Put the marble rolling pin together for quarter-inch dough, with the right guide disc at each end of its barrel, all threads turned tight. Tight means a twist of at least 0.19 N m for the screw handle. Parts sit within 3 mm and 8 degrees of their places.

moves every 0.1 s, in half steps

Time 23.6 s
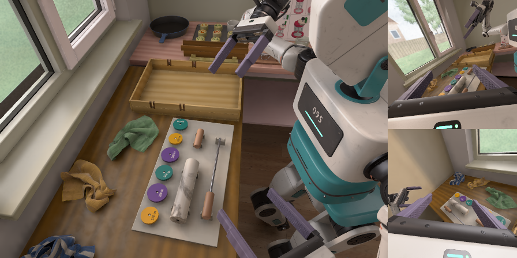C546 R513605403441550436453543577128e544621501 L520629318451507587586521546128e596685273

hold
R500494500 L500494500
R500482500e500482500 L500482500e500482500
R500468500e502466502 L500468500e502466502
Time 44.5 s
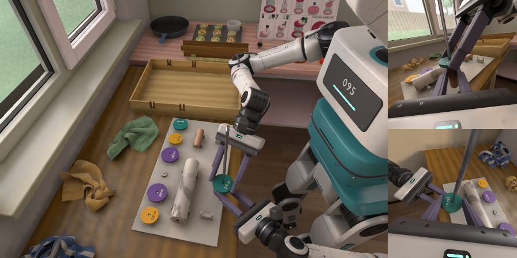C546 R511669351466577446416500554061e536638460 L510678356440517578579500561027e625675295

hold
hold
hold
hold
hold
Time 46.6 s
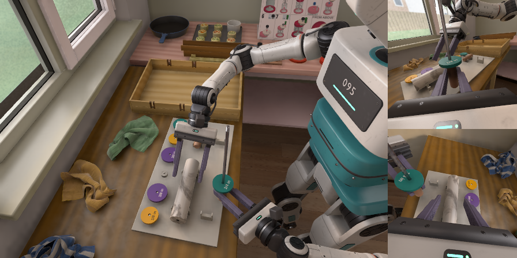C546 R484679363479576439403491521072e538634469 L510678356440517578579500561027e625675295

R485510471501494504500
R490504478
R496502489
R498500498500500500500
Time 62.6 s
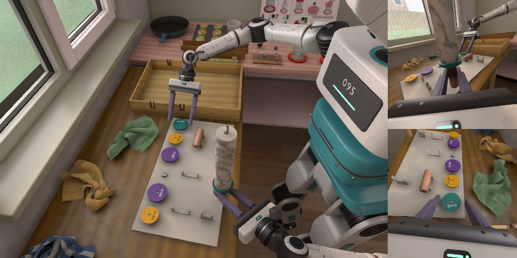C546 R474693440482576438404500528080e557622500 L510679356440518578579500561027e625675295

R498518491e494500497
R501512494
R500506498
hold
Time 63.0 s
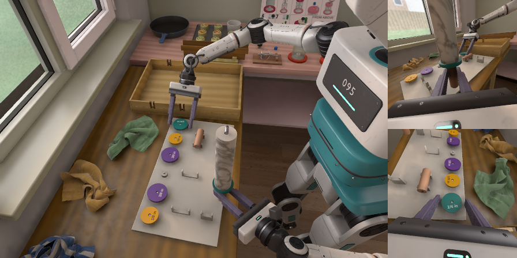C546 R474695439481576438404500529080e557622500 L510679356440518578579500561027e625675295

R500500500
R500500500500500500469
hold
hold
hold
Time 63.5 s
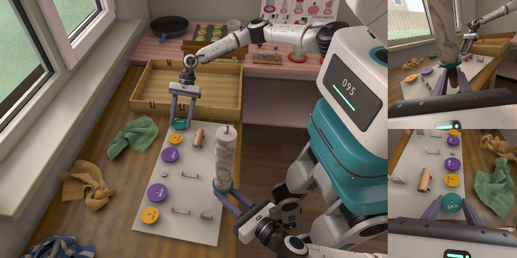C546 R474695439481576438404500529061e557622499 L510679356440518578579500561027e625675295

hold
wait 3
R500494500
R500488498
R502480498
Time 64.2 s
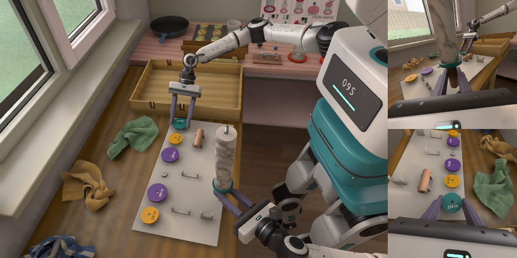C546 R474694439481576438404500529061e557622500 L510679356440518578579500561027e625675295

R503472496
R503462486500502500500
R505452474
R507442463500502500500
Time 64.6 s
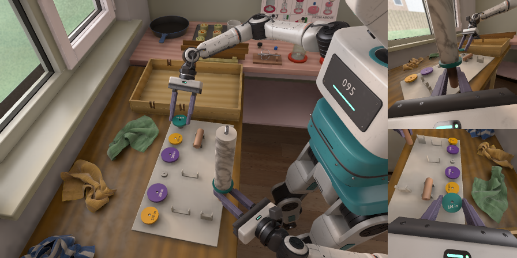C546 R475685435481577439405500530061e557619501 L510679356440518578579500561027e625675295

R509434453500504500500
R511430441498506500500
R513428433498506500500
R512426427500506500500
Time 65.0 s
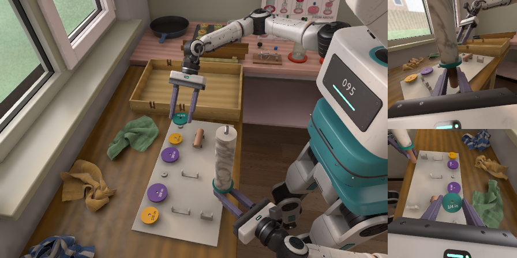C546 R477669421478577440406500534061e557614502 L510679356440518578579500561027e625675295

R513426423500506500500
R513426423498506500500
R513426423498506500500
R515426423500506500500
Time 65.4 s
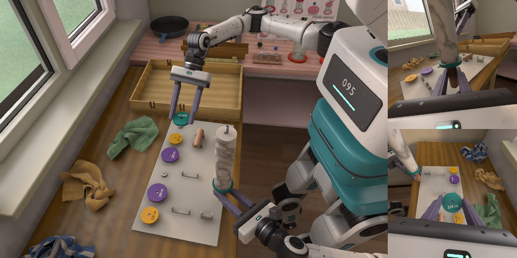C546 R480653404475577441408500539061e551610498 L510679356440518578579500561027e625675295

R515424423500506500500
R514424425498508500500e462466464
R512426425498508500500
R513426423498506502500
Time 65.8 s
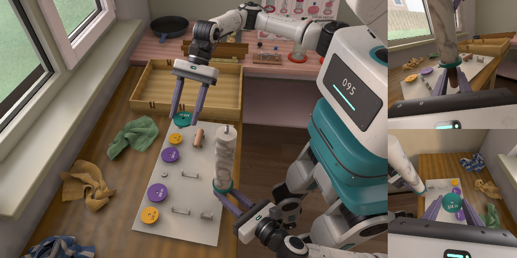C546 R483636387472576442410500544061e542603489 L510679356440518578579500561027e625675295

R513426423500506502500
R514424425500506500500
R514424425500508500500
R514426425498508500500
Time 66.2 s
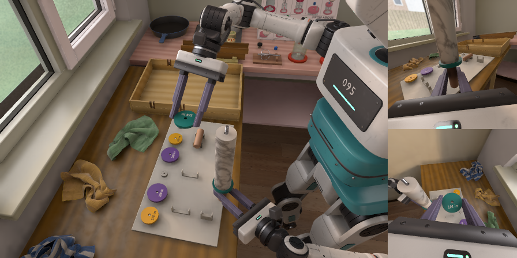C546 R486620370469577444413500549061e533594476 L510679356440518578579500561027e625675295

R514428425498506502500
R520436428500506502500
R527446432
R534458439498504500500
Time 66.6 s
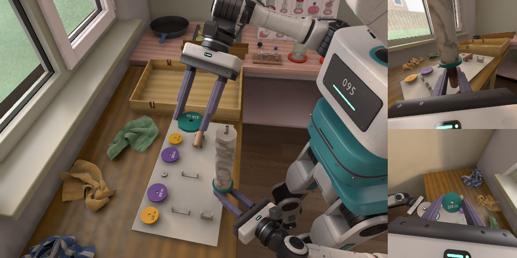C546 R491607354466576445415500552061e529585461 L510679356440518578579500561027e625675295

R539468444498504500500
R544480453e501470464
R544492462
R540498471
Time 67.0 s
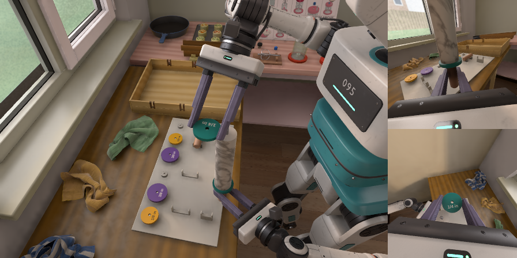C546 R500603344465576445416500553061e529578452 L510679356440518578579500561027e625675295

R535502478
R525502486
R516502491
R509500496
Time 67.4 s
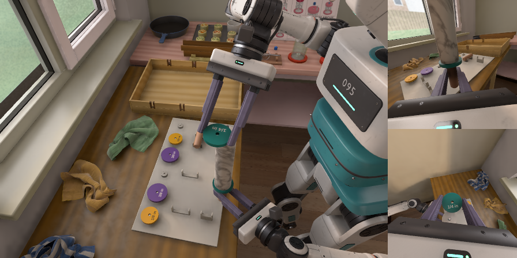C546 R504604341465576445415500553061e529577449 L510679356440518578579500561027e625675295

hold
hold
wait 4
R505500507
R510502514
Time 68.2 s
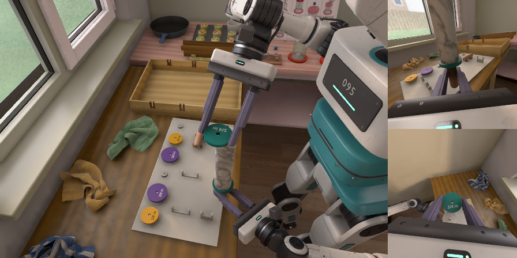C546 R505604342466576445415500553061e529577450 L510679356440518578579500561027e625675295

R516502523
R521502530
R522502533
R521504530502500500500
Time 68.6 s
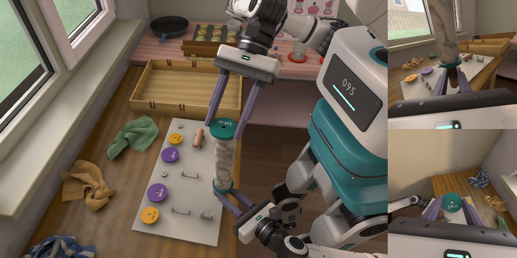C546 R509605348465576445415500553061e530578456 L510679356440518578579500561027e625675295

R516504523
R510504514
R505504507
R502506502
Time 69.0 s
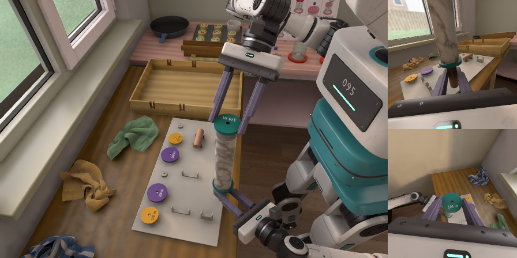C546 R511606351465576446415500553061e530579459 L510679356440518578579500561027e625675295

R502506500
R502506500
R502504500
R502504500
